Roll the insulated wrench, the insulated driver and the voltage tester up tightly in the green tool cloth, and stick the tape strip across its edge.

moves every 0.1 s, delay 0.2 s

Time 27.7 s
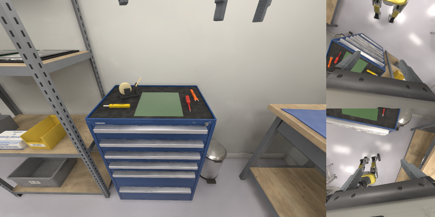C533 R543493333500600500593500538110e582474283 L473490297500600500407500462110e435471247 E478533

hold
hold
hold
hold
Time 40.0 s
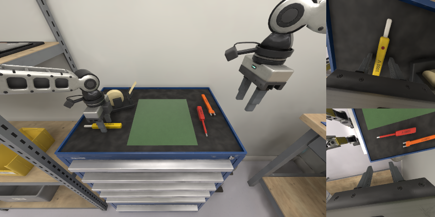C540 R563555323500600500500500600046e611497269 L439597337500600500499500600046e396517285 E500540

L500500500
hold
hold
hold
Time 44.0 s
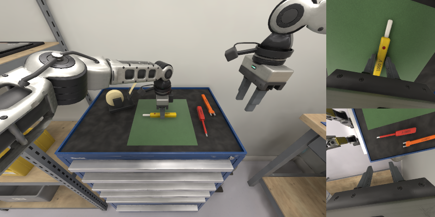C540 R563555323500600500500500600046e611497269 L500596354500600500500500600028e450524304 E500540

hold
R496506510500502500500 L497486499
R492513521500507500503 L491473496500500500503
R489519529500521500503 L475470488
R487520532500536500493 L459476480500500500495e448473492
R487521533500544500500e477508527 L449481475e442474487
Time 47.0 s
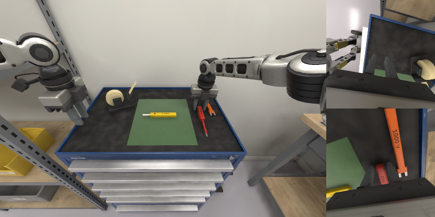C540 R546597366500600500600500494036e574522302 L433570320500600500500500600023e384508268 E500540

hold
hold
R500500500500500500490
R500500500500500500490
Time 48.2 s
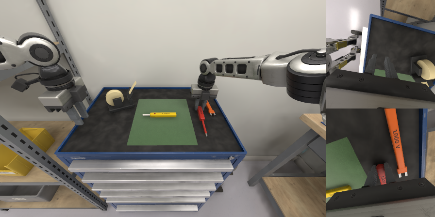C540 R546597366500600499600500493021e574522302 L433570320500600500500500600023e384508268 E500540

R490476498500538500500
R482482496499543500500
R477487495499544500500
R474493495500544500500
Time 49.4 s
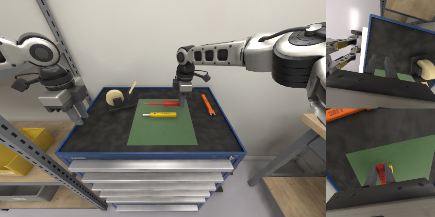C540 R521586360499600500501500400021e562513303 L433570320500600500500500600023e384508268 E500540

R500517500
R500513500
R500510500
R500507500
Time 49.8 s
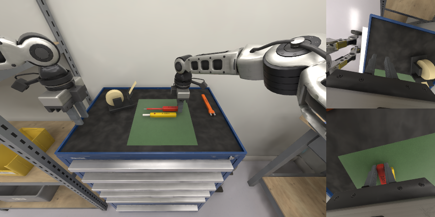C540 R520594360500600500500500400021e561518304 L433570320500600500500500600023e384508268 E500540

R500504501500500500514
R500502500500500500503
R500500500500500500508
hold
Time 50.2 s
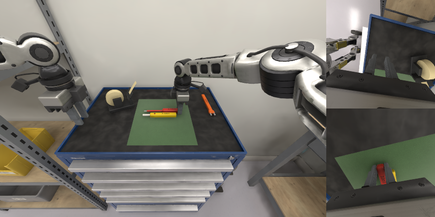C540 R520596360500600500500500400021e560520304 L433570320500600500500500600023e384508268 E500540

hold
hold
hold
hold
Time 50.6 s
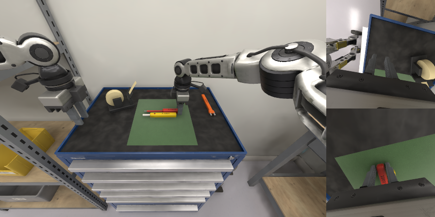C540 R521596361500600500500500400028e560520304 L433570320500600500500500600023e384508268 E500540

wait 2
R502486500500495500500
R505472501500487500504
R516469504500471500500 L500500500
R527477507500457500505e516491497
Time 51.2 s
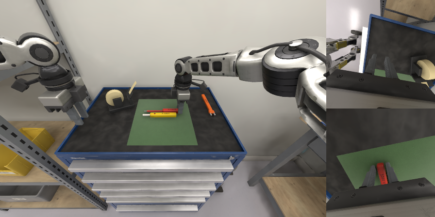C540 R521592360500600500506500400029e561519304 L433570320500600500500500600023e384508268 E500540

R537488510500450500500e519497497
R540496511500449500504e520505498
R541500511500449500500e519508498
R541500511500449500503e516509499
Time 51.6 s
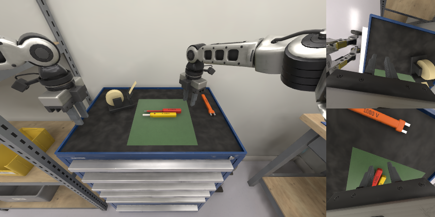C540 R531584363500600500556500417039e568515303 L433570320500600500500500600023e384508268 E500540

R541501511500449500500e513508498
R540503511500453500500
R533510509500470500500
R523516507
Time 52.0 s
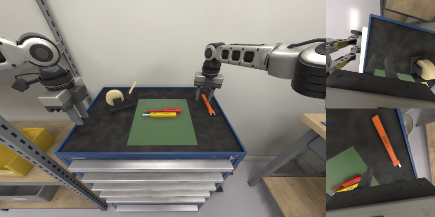C540 R549584368500600500597500477046e575519302 L433570320500600500500500600023e384508268 E500540

R512513504
R504505501
hold
hold
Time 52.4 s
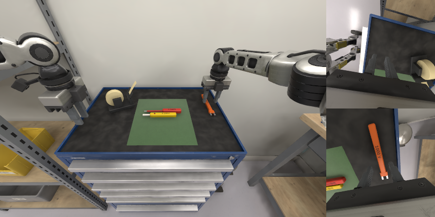C540 R559589371499600499600501504046e576524302 L433570320500600500500500600023e384508268 E500540

R501507499
R501514499500501499500
R501516499
R500513500500500500492
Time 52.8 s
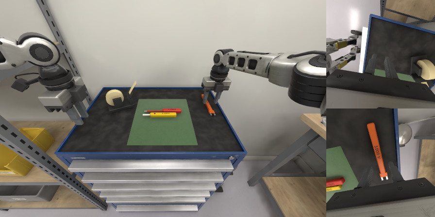C540 R560591371500600499600500503046e577524302 L433570320500600500500500600023e384508268 E500540

R500509500
R500506500
R500503500
hold
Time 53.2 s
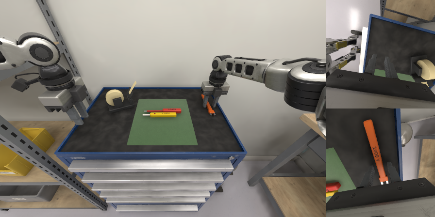C540 R560596371500600499600500503038e577527302 L433570320500600500500500600023e384508268 E500540

R500500500500500500477
hold
hold
hold
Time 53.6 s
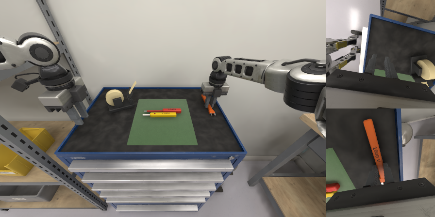C540 R560596371500600499600500503018e577528302 L433570320500600500500500600023e384508268 E500540

R500500500500500500491
R500500500500500500491
R500500500500500500491
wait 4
R499485500
R495471499500503500500
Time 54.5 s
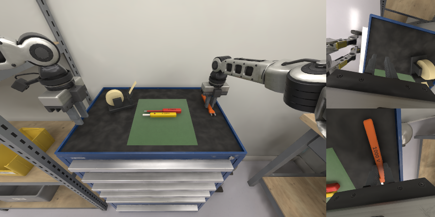C540 R560596371500600499600500503017e577527302 L433570320500600500500500600023e384508268 E500540

R480467495500518500500e498476498
R464472490500534500500
R451483488500543500500
R444494486500546500500
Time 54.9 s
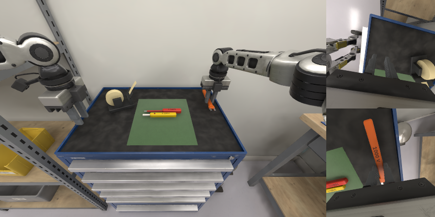C540 R556587370500600500600500492017e577522302 L433570320500600500500500600023e384508268 E500540

R441500485500546500500e475492504
R442500486500546501500e471490503
R443500486500547501500
R442500486500546500500
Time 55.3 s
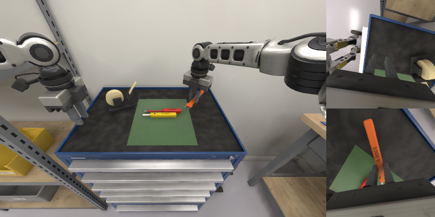C540 R534583364500600500574499433017e569516302 L433570320500600500500500600023e384508268 E500540

R442499486500541500500
R444500486500534500500
R453504488501520500500e465502497
R464508491e472505497
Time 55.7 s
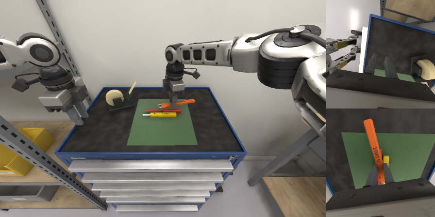C540 R509583358500600499518499402017e554514303 L433570320500600500500500600023e384508268 E500540

R481512495500501501500e484508500
R494515498
R500514501
R500510501
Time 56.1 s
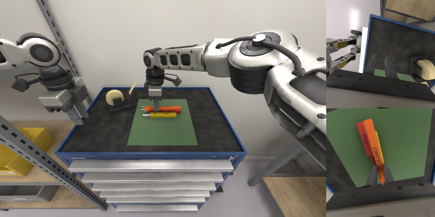C540 R493586354500600500500500400017e542517302 L433570320500600500500500600023e384508268 E500540

R500507500
R501504500500500499515
R501502500500500500503
hold
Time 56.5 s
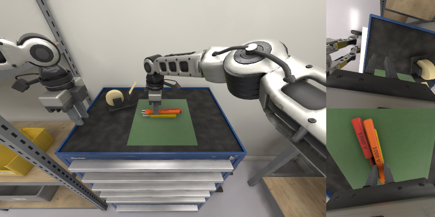C540 R493591354499600500500500400017e541520303 L433570320500600500500500600023e384508268 E500540

R500500500500500500503
hold
hold
hold
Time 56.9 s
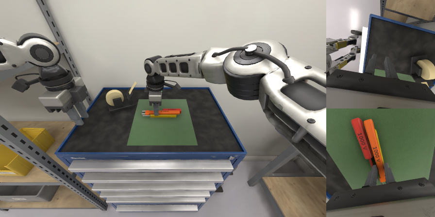C540 R493592354499600500500500400024e541520303 L433570320500600500500500600023e384508268 E500540

hold
R502488497500498500500
R504476494500494500500
R510477490500478500500
R513487486500461500500e524483499
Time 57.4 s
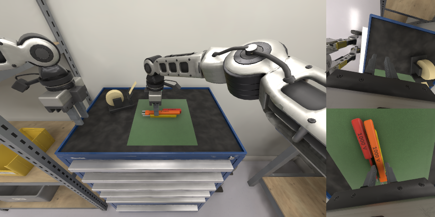C540 R493590353500600500501500400025e542519303 L433570320500600500500500600023e384508268 E500540

R516494484500454500500e527486499
R517497482500453500500e528490499
R517499481500452500500e528494499
R517500481500452500500e528496498 L502501500
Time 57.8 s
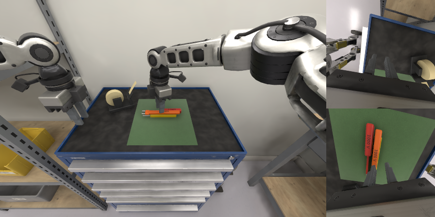C540 R498583348500600500547500412025e552511302 L433570320500600500500500600023e384508268 E500540

R517500482499453500500e525498498 L514504499
R516500482499453500500e524499497 L529509498
R517500481500453499500e524499496 L543513498
R517500481500452500500e525500495 L552516497
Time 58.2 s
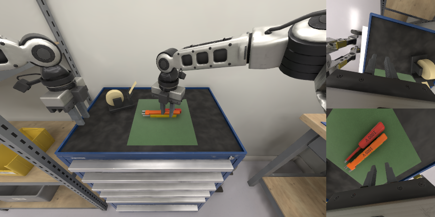C540 R506583340499600500593501464025e564509302 L436571320500600500500500600023e385508269 E500540

R517500482499452500500e523502495 L557518496
R517500482499453499500e521502495 L558519496
R517500482500453499500e522502494 L558518496
R517500481500452500503e523502493 L558518496
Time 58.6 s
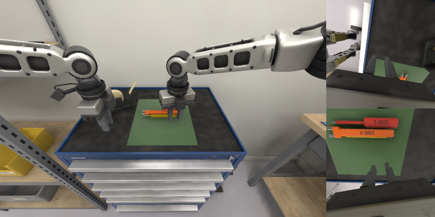C540 R513583332500600500594500534025e575509300 L456577319499600500500500600023e397505282 E500540

R517501481499452500500e523503492 L557518496
R517502482500453500495e520503492 L554518496
R517506481500458500500 L543518497
R517511481500465500500 L530517498
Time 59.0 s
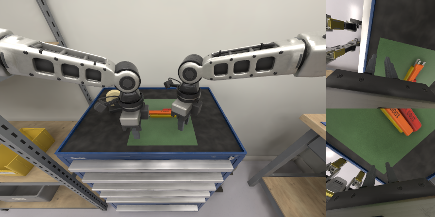C540 R520583324500600500550500587028e584510297 L481586317499600500500500600023e417506295 E500540

R512520486500479500506 L515510500
R506525493 L504504500
R502517497499499499500
L499500500
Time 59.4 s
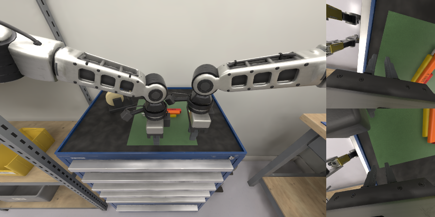C540 R527588317500600501502499600024e592513293 L495592316500600500500500600023e430510301 E500540

R500500500500500500500
hold
hold
hold
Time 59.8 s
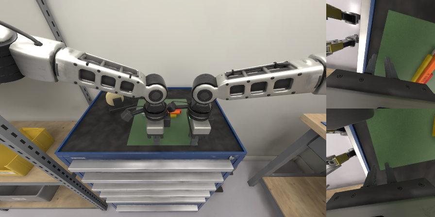C540 R528592316501600500501500600024e592515294 L495592316500600500500500600023e430510301 E500540

R493501500 L493500500
R485501500 L485501500
R478502500e482498509 L478503500
R477504500e478499510 L477505500
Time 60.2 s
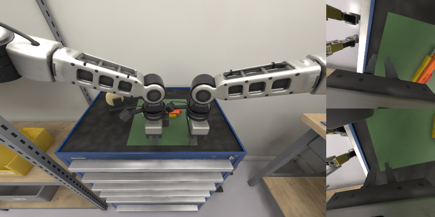C540 R525592316500600500500500600024e591516295 L493592316500600500500500600023e429510300 E500540

R481506500 L482506500500501500500
R487508500 L488507500
R494509500 L493508499
R499509500 L497509500
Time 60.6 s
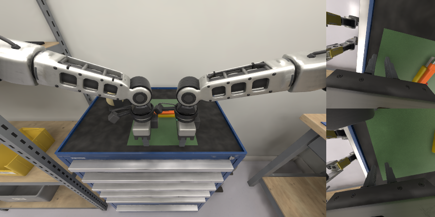C540 R517594316501600500501500600024e584516298 L485594316500600500500500600023e421511298 E500540

R500507500 L500508500
R500505500500500500494 L501505501500500500494
R500503501 L500503502
R500503502500500500494 L500503503500500500488
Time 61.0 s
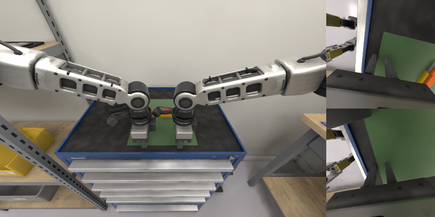C540 R516597316500600500501500600024e582518300 L484597316500600500501500600023e420513299 E500540

R500503504 L500503504
R500503504499500500496 L500503504499500500485
R501503504 L500503504
R501503504500500500495 L500503504500500500495
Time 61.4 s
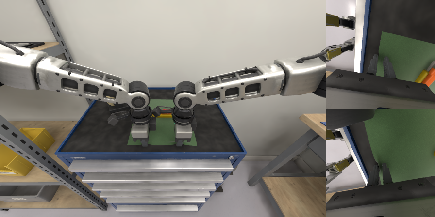C540 R516598317500600501501499600006e581518300 L484598318500600500500500600007e420513299 E500540

R501503504 L500503504
R501503504 L500503503
hold
hold
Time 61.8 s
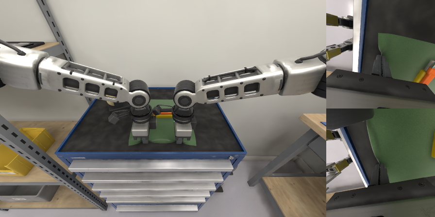C540 R516598319500600501501499600002e581519300 L484598319500600500501500600002e421513299 E500540

L499503501
hold
R500502499 L500502500
R500496493 L500496493e500493498
R500490484 L499490484
R500487476 L500487475
R500490470e505487496 L500489470
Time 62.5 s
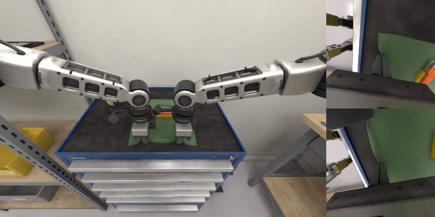C540 R516597318500600500501500600002e582518299 L484597318500600500501500600002e421512298 E500540

R500494468 L500493468
R500496468 L500496469
R500497473 L500498473
R500497481 L500498480
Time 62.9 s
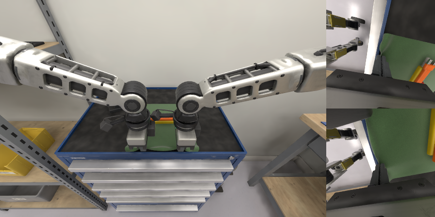C540 R516593306500600501501499600002e583514298 L484593306500600500500500600002e418508296 E500540

R500491493 L500492493e500492497
R500484504 L500484505499500500500
R500476512499500500500 L500476512
R500471516 L500471515
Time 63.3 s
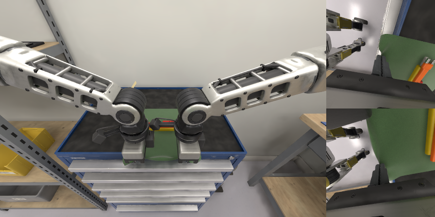C540 R516591298500600501501499600002e584512297 L484591297500600500500500600002e418506295 E500540

R500469520 L500469520
R500470524 L500470525
R500473529e497488497 L500473529
R500477533 L500477532
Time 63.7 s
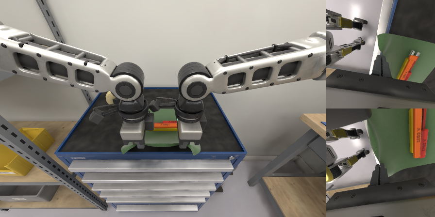C540 R516579304500600500501500600002e586508295 L484579304500600500500500600002e416502293 E500540

R500482536 L501482535e509496502
R501487538 L501487537e512498504
R501492539 L500492539e513503507
R500497540 L500498540e514507509
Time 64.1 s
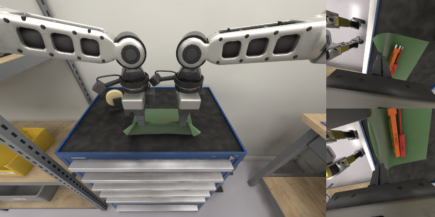C540 R516568318500600499501501600002e584504295 L484568318500600499500501600002e417500293 E500540

R500505540 L500505540
R500511539 L500511538
R500518536 L500518535
R500524532 L500524532
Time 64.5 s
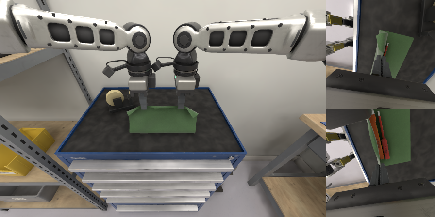C540 R516567335500600499501501600002e578507298 L484567335500600499501501600002e424503296 E500540

R500530526 L500530527
R500534521e487518506 L501533521e515519508
R500534514 L500533514
R500530508 L500530507
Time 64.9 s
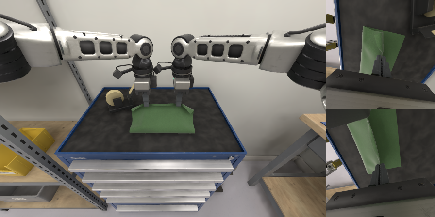C540 R516575347500600499501501600002e570515302 L484575347500600499500501600002e431511301 E500540

R500525503 L500525502
R500519500 L500518500
R500510500 L500510500
R500503500
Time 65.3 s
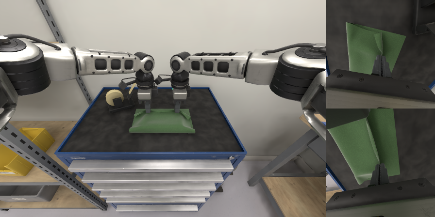C540 R516590353500600499501501600002e567522304 L484590352500600499500501600002e434518303 E500540

hold
hold
R500500501500500500514 L500500502500500500514
R500500503 L500500504
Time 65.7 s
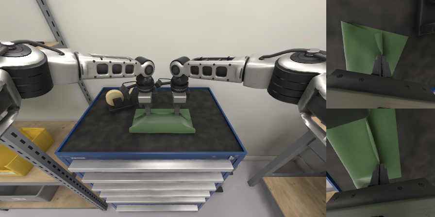C540 R516592353500600500501500600002e567523304 L484592352500600499500501600002e434520303 E500540

R500500505 L501500504
R500499506500500500504 L500498506500500500504
R500491512 L500491513
R500486520500500500504 L501486521500500500504
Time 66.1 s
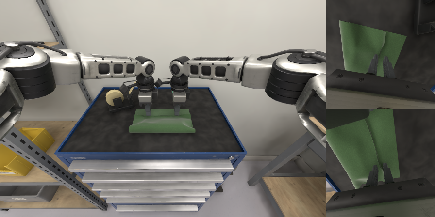C540 R516592354500600500501500600020e566524304 L484592354500600499500501600020e435520304 E500540

R500496525 L501497526
R500511524 L500511526
R500512516 L500512516
hold
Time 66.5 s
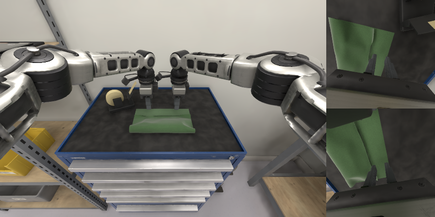C540 R516590363500600499501501600024e559525305 L484590363500600499500501600024e442523305 E500540

L500500500
hold
R500502501 L499502501
R499506503 L499506503
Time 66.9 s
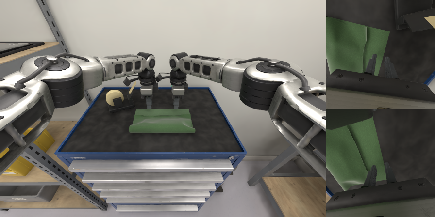C540 R516592365500600500501500600024e554528305 L484592366500600499500501600024e447526305 E500540

R498511504 L498511504
R498512503 L499512503
R500510501 L499510502
R500507500 L500507501
